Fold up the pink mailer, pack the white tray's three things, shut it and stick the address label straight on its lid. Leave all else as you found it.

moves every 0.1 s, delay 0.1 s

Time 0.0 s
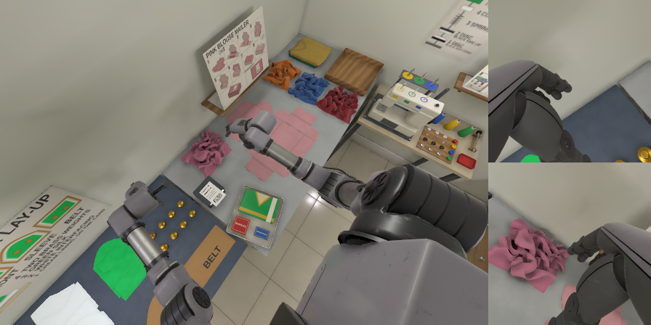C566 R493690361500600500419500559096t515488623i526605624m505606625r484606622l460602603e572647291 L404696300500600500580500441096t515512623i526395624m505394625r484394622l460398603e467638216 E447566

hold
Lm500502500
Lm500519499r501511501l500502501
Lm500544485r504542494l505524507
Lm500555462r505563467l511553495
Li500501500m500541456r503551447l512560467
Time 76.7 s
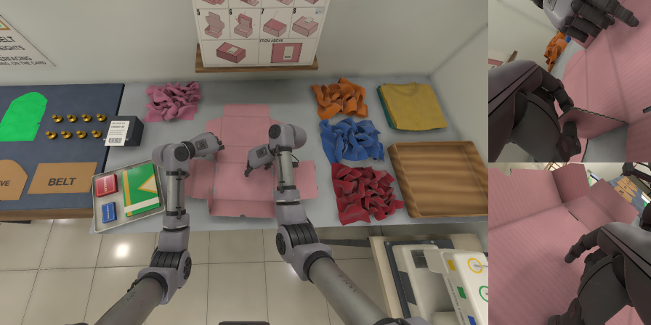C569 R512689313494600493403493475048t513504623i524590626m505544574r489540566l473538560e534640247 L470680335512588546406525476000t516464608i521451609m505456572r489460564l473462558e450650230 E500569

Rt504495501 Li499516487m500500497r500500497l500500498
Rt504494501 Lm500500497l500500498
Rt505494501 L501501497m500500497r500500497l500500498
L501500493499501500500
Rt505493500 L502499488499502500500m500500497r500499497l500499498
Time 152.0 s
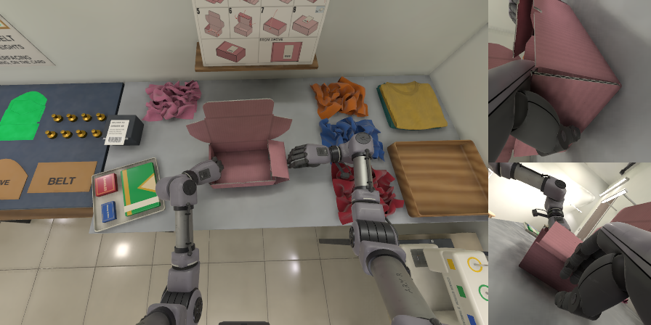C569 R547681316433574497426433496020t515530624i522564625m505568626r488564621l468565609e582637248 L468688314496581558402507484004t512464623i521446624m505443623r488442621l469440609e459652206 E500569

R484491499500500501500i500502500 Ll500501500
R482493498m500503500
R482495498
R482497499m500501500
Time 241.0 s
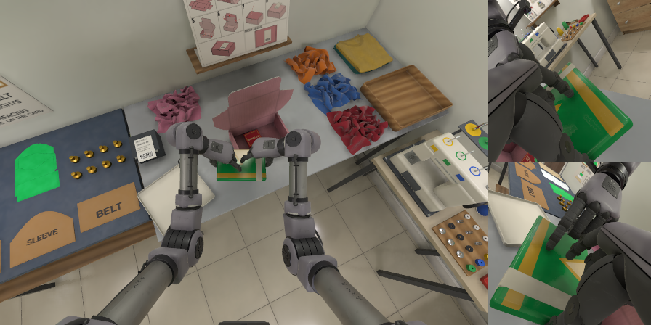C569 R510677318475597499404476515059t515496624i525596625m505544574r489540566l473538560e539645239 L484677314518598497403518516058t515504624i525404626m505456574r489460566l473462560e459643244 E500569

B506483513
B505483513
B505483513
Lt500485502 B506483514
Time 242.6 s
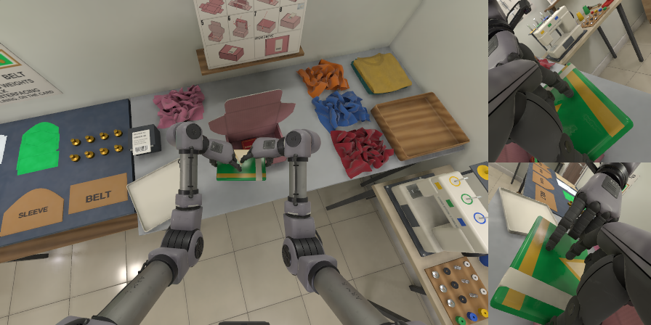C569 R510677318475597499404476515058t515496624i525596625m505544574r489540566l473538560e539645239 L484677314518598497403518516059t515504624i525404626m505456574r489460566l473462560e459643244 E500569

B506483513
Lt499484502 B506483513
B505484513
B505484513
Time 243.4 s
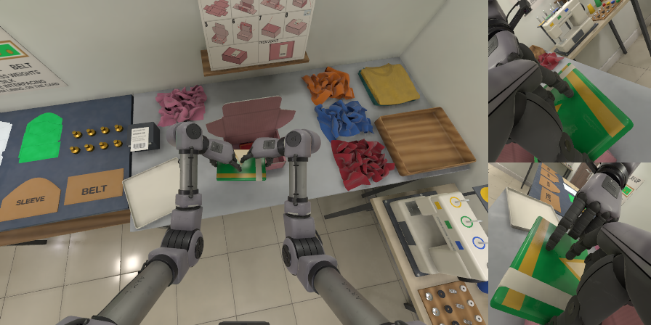C569 R510677318475597499404476515058t515496624i525596625m505544574r489540566l473538560e539645239 L484677314518598497403518516059t515504625i525404626m505456574r489460566l473462560e459643244 E500569

B505485512
Rt502515502 B505485512
Lt499484501 B505485511
B505485511
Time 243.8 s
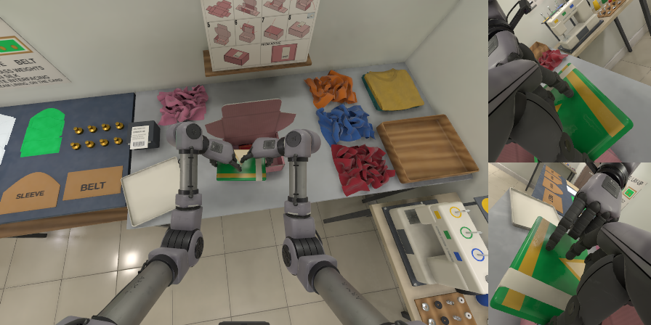C569 R510677318475597499404476515059t515496624i525596625m505544574r489540566l473538560e539645239 L484677314518598497403518516058t515504625i525404626m505456574r489460566l473462560e459643244 E500569

Rt502516502 B505486511
Lt499485501 B505487511
B505487510
B504487510
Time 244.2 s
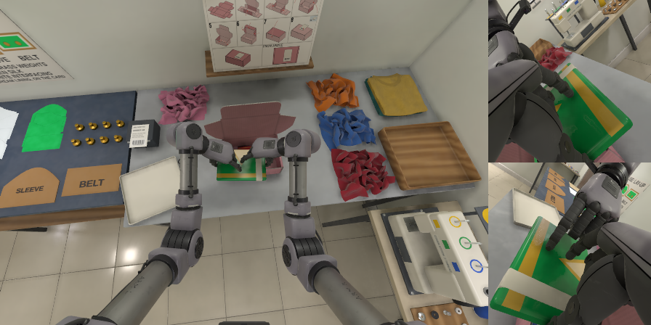C569 R510677318475597499404476515059t515496624i525596625m505544574r489540566l473538560e539645239 L484677314518598497403518516058t515504624i525404626m505456574r489460566l473462560e459643244 E500569

B504487510
B504488510
B504488509
B504488509
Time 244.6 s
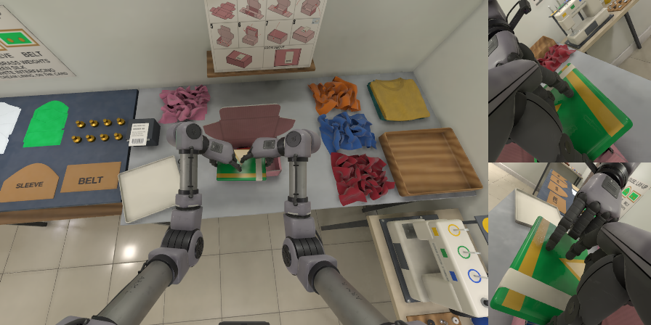C569 R510677318475597499404476515059t515496624i525596625m505544574r489540566l473538560e539645239 L484677314518598497403518516058t515504624i525404626m505456574r489460566l473462560e459643244 E500569

B504489508
Lt500485502 B504490508
Rt503516501 B504490508
B503490508
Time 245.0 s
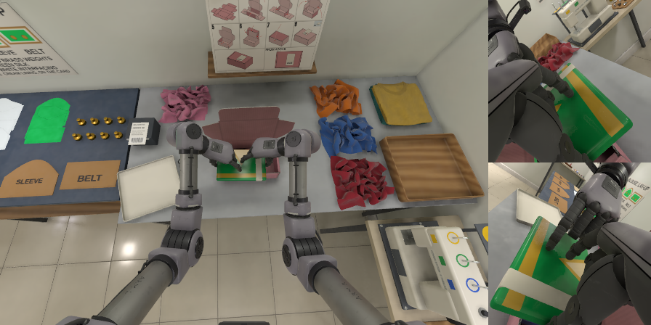C569 R510677318475597499404476515059t515496625i525596625m505544574r489540566l473538560e539645239 L484677314518598497403518516059t515504624i525404626m505456574r489460566l473462560e459643244 E500569

B503490507
B503491507
B503492507
B503492506
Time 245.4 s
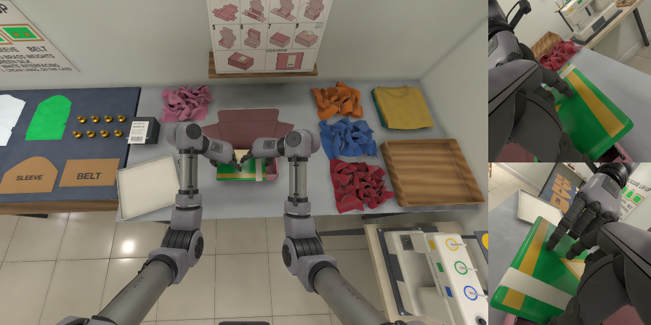C569 R510677318475597499404476515058t515496624i525596625m505544574r489540566l473538560e539645239 L484677314518598497403518516059t515504624i525404626m505456574r489460566l473462560e459643244 E500569

B503492506
B502493505
B502494505
Rt502516502 B502494505
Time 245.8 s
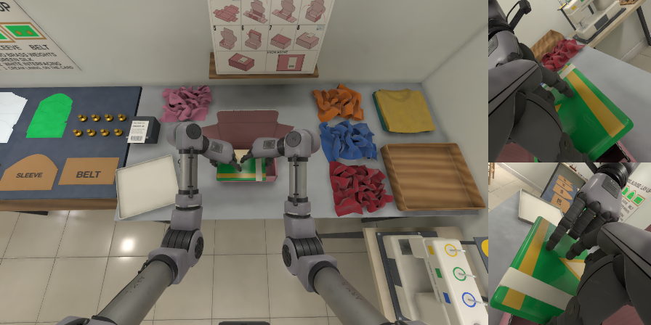C569 R510677318475597499404476515058t515496624i525596625m505544574r489540566l473538560e539645239 L484677314518598497403518516059t515504624i525404626m505456574r489460566l473462560e459643244 E500569

B502494505
B502495504
B501495503
Lt500485501 B501496503
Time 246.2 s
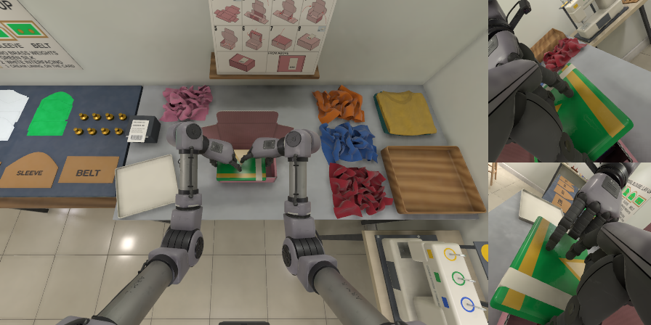C569 R510677318475597499404476515059t515496624i525596625m505544574r489540566l473538560e539645239 L484677314518598497403518516059t515504624i525404626m505456574r489460566l473462560e459643244 E500569

B501496503
B501497503
B501498502
B501498501
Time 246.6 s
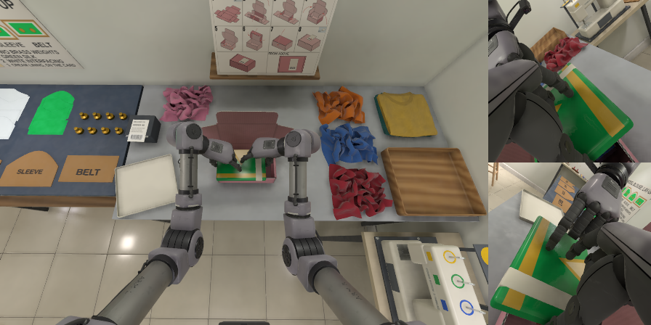C569 R510677318475597499404476515058t515496624i525596625m505544574r489540566l473538560e539645239 L484677314518598497403518516059t515504624i525404626m505456574r489460566l473462560e459643244 E500569

hold
B500499501
Lt499484501
hold
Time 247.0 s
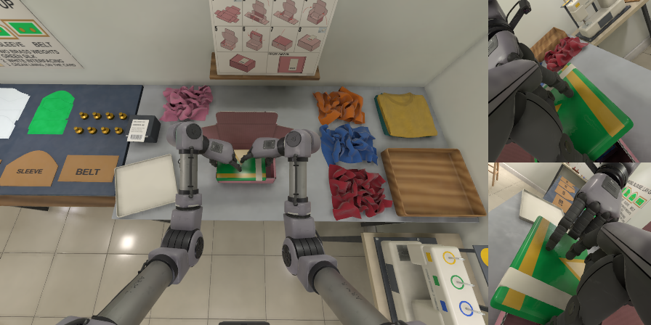C569 R510677318475597499404476515058t515496624i525596625m505544574r489540566l473538560e539645239 L484677314518598497403518516059t515504624i525404626m505456574r489460566l473462560e459643244 E500569

Rt503515502 Lt499484502
hold
hold
Rt502516502
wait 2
R501505511501501499500 L508504512500501500500
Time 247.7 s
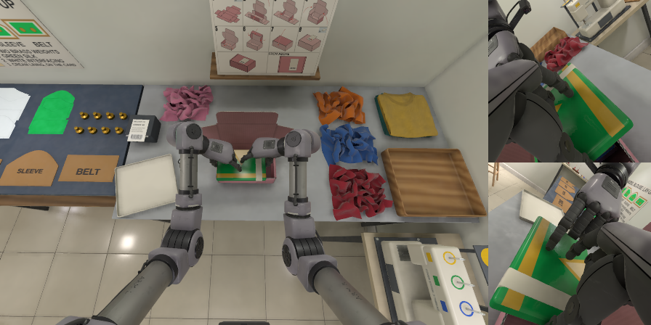C569 R510677318475597499404476515059t515496625i525596625m505544574r489540566l473538560e539645239 L484677314518598497403518516058t515504625i525404626m505456574r489460566l473462560e459643244 E500569

R506510523502503496500 L512509524500502500500
R509511530503503495500 L515509531501502499500
R507512527503503496500 L514510529
R503515515 L510513517
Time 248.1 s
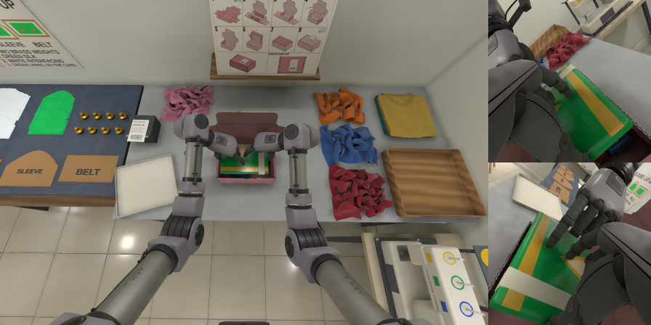C569 R514682328482598503403482518059t515496625i525596625m505544574r489540566l473538560e541642246 L488682324517598496403518518058t515504625i525404626m505456574r489460566l473462560e460636254 E500569

R500517505501501499500 L506516506
R497518500t502515501 L504518500t499485501
R496518499 L503518500
R497517501 L503517501
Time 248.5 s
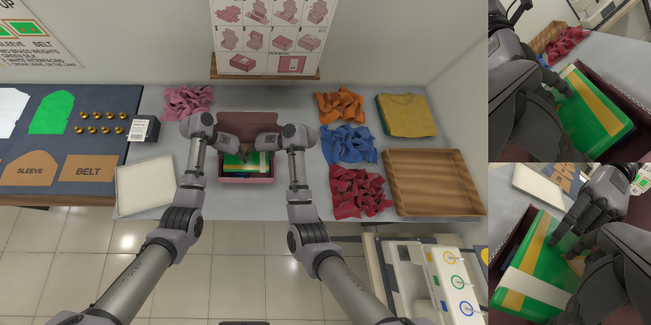C569 R515689330483599504403483518059t515496624i525596625m505544574r489540566l473538560e542641247 L489689326517598497403518517058t515504624i525404626m505456574r489460566l473462560e459634257 E500569

R497518501 L503518500
R497518500 L503519499
R497519499 L502519500t500486501
R497515500 L503514500
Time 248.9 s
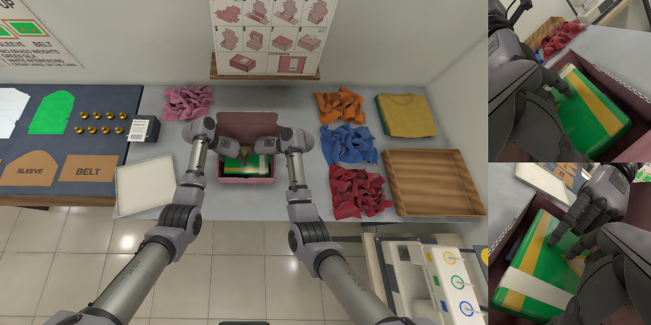C569 R515697330483599504403483518058t515496624i525596625m505544574r489540566l473538560e543641248 L489697326517598497403518518058t515503624i525404626m505456574r489460566l473462560e458633259 E500569

R497510500 L503509501
R497507500t502515502 L503508500
R497507500 L503508500
R497508500 L503508500
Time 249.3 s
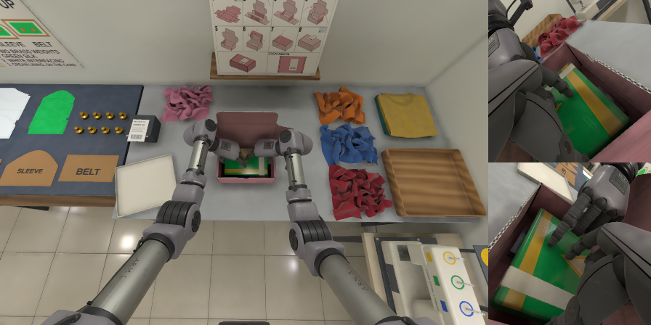C569 R515701330483599504403483518058t515496624i525596625m505544574r489540566l473538560e544640249 L489702326517598497403518517058t515503624i525404626m505456574r489460566l473462560e458632260 E500569

R497507500t502513502i500501500 L503506501t500487502i500499500
R497504500t502509502i500505500 L503504500t500491502i501495500
Rt502506502 L503501500t500494502i501493500
R498500500t502505502i500505500 Lt500495502
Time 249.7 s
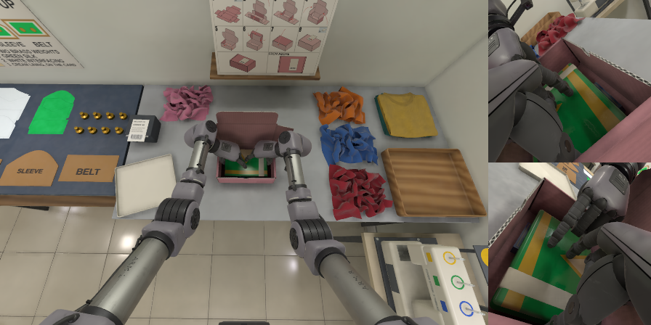C569 R515703330483598504403483518062t515495625i525600625m505544574r489540566l473538560e544640249 L489703326517598497403518518062t515505625i525399625m505456574r489460566l473462560e457631261 E500569

Rt502504501 Lt500496501
Rt502504501 Lt500496501
Rt502503501
Lt500496501
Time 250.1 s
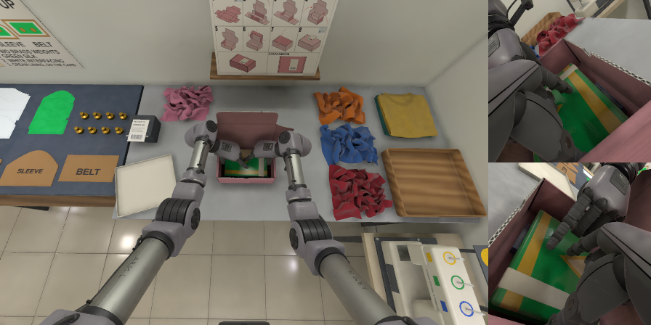C569 R515703330483598504403483518065t516494625i526603625m505544574r489540566l473538560e544640249 L489703326518598497403518518064t515506625i526397625m505456574r489460566l473462560e458631261 E500569

Rt501503500 L500500499
R500500500t501503500 Lt500496500
Rt500502500 Lt500497500
L500501500
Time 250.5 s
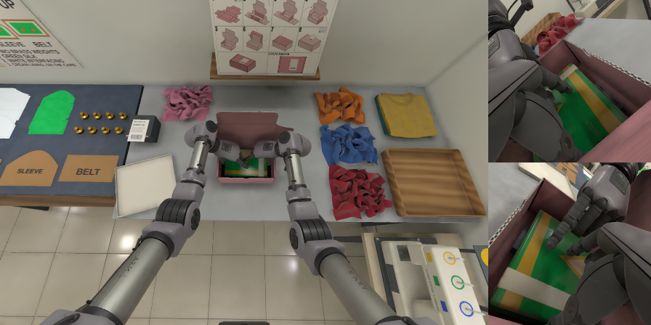C569 R515703330483598504403482518065t516493624i526603625m505544574r489540566l473538560e544640249 L489703326518598497403518518064t515506624i526397625m505456574r489460566l473462560e457631261 E500569

R500500500
Rt500503501
Lt500499500
hold
R500500500t500502500
Lt500500499
L501499500
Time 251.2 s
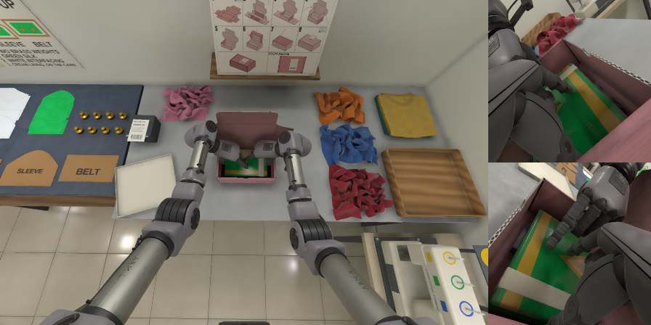C569 R515703330483598504403482518065t516493624i526603625m505544574r489540566l473538560e544640249 L489703326518598497403518518064t515506624i526397625m505456574r489460566l473462560e457631261 E500569

Rt499501500 Lt500499500
hold
Lt500498501
Rt500501500
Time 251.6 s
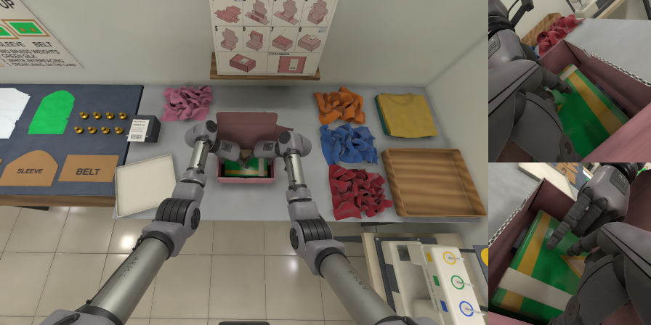C569 R515703330483598504403482518065t515493624i526603625m505544574r489540566l473538560e544640249 L489703326518598497403518518065t515507623i526397625m505456574r489460566l473462560e458631261 E500569

R500496500 L500496500
R500487500 L499487499
R501477500 L499477499t500499500
R502469499t500499500 L499469500t500501500
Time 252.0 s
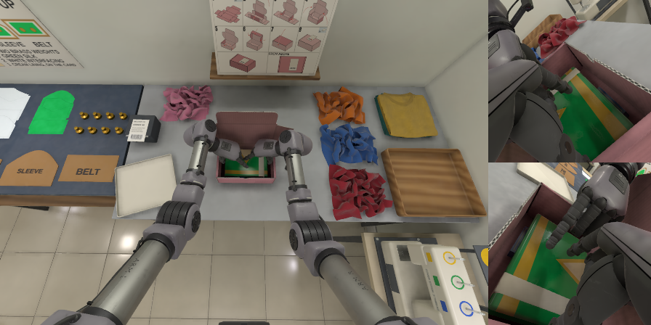C569 R515698330483598504403482518064t515494624i526603625m505544574r489540566l473538560e543641248 L489698326518598497403518518064t515505624i526397625m505456574r489460566l473462560e458633259 E500569

R503466499t500497500 L497466499t500504500
R505468498t500496500 L494468498t500504500
R507470496 L492471496499501500500t500503500
R509472495 L491473496
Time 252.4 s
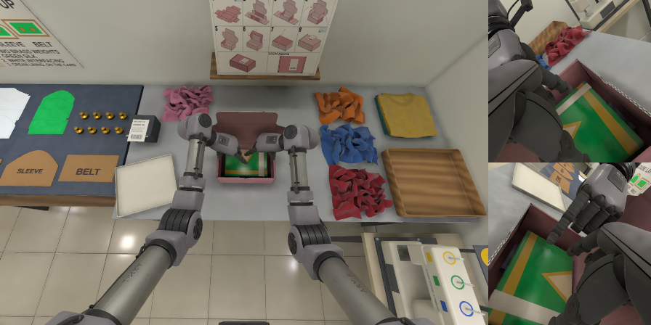C569 R517684329483598504403482518069t515490624i526603625m505544574r489540566l473538560e543642246 L487684325518598497403518518068t515510624i526397625m505456574r489460566l473462560e458636255 E500569

R507480496 L493480496
R504490498 L496489498
hold
hold
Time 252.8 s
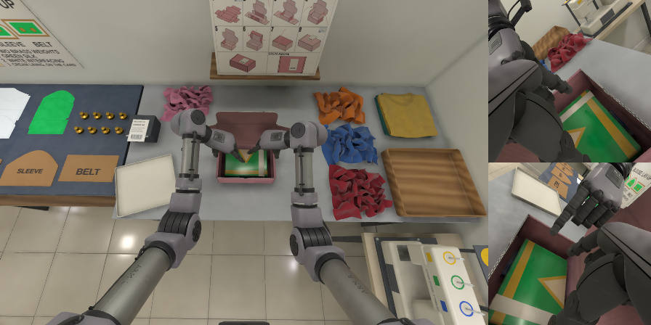C569 R519678328483598504403482518069t515490624i526603625m505544574r489540566l473538560e544643245 L485678324518598497403518518068t515510624i526397625m505456574r489460566l473462560e458637254 E500569

hold
hold
R504495500498506502500t500503501i500499500 L496496501498492498500t500496501i500501500
R508491500497512505500t500506501i500496501 L492491502496485497500t500493501i500504501
R509489499497514506500t500509500i499493500 L490489501495482496500t500490500i499507500
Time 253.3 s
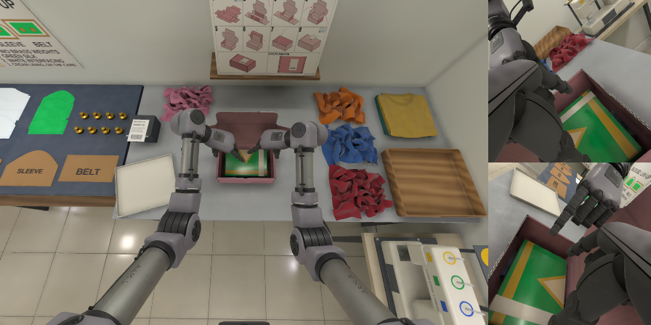C569 R520677328481598503405481524066t515491624i526602626m505544574r489540566l473538560e546644244 L484677324520598496403520511066t515508624i526398626m505456574r489460566l473462560e455638252 E500569

R509489499496514505500t500510500i499490500 L490489502495482495500t500489500i499510500
R509489500496514505500t500510500i499490500 L490489502495482495500t500489500i499510500
R509489501497514505500t500510500i499490500 L490489502495482495500t500489500i499510500
R510489500497514505500t500511500i499490500 L491490501496482495500t500489500i499510500
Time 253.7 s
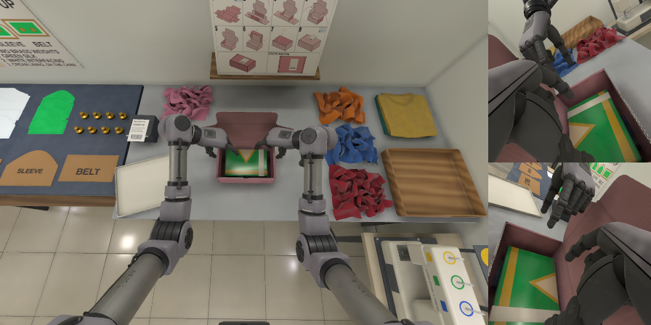C569 R524672328474597503414476544048t515504625i524590626m505544574r489540566l473538560e550646239 L480672325527596495405526483047t515495625i524410626m505456574r489460566l473462560e450642247 E500569

R509489499496514505500t500510500i499490500 L491490502496482496500t500489500i499510500
R509490499496514505500t500510500i499490500 L491490502495482496500t500490500i499510500
R509489500497515505500t500509500i499490500 L490489502495482495500t500491500i499510500
R509490499497514505500t500508500i499489500 L490489501496482495500t500493500i499511500
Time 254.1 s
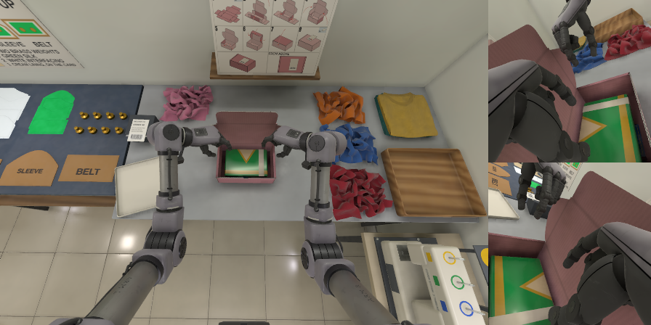C569 R527667328468595504427473563029t515516625i523577626m505544574r489540566l473538560e553648234 L476668326534594497415529457027t515482625i523423626m505456574r489460566l473462560e445646241 E500569

R509489499496514505500t500508500i500494500 L490489501495482496500t500492500i500506500
R510489500496514505500t500508500i500494500 L491489501495482496500t500498500i500507500
R509489500497514505500t500501499i500495499 L491489501496482496500t500497500
R509490499497514505500t500505499i499489498m500500498r500500498l500500498 L491490501496482495500t500498499i500505499
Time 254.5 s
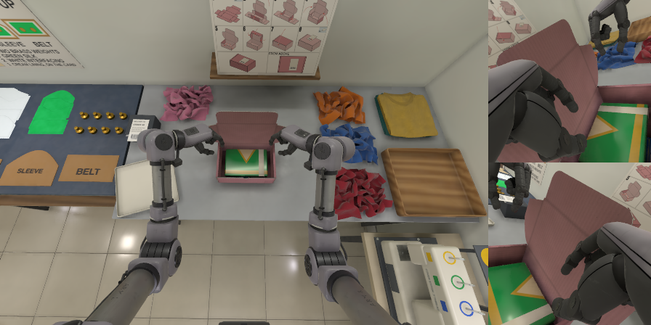C569 R531662328462592506444471578015t515525625i522568626m505544574r489540566l473538560e555650230 L473663327541591500431531434016t515475625i522433626m505456574r489460566l473462560e443648234 E500569

R509490498496514505500t500502500i500498500m500500501r500500501l500499500 L491490501495482495500t500492499i499508498m500500498r500500498l500500498
R509489499496514505500t500502500i500499500m500499500r500500501 L491490501495483496500t500498500i500500499m500501500r500499500l500500499
R508489500497514505500t500507499i500496499m500500499r500500499l500500499 L491489501496483496500t500499500i500502500m500501500r500499500
R508489499497514505500t499500500i500502500m500501500r500500499l500501500 L491489500496482496500t499502501i500496501m500500501r500500501l500500501
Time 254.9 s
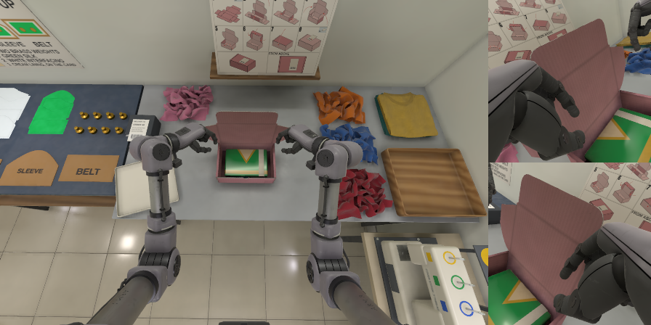C569 R535658327457590510464473589010t515528624i522563625m505543574r489540566l473537559e556651226 L469658327546589505453529417008t515471624i522438625m505457574r489460565l473462558e443650229 E500569

R508490498496514505500m500500501r500499500 L492489500495482496500
R509490499496514505500t500497501m500500501r500500501l500500501 L492490501495482496500t500501500
R509489500497514505500 L492489502496482496500
R507488501497514505500 L493489502495482496500
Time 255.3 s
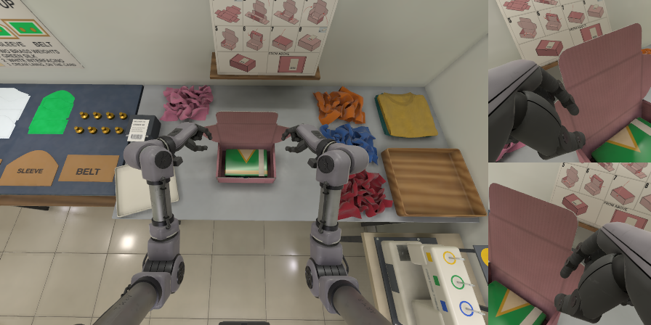C569 R538653327452587515485476596011t515528624i522565625m505543574r489540566l473538559e554651224 L465653328549586512479525406011t515472625i522435626m505457574r489460566l473462559e447651226 E500569

R505488503497513505500 L495488504495484496500
R502486509498508506500 L498486510497491494500
R499484516499502507500 L501483516499498493500
R497482521500498508500 L503482521500501492500
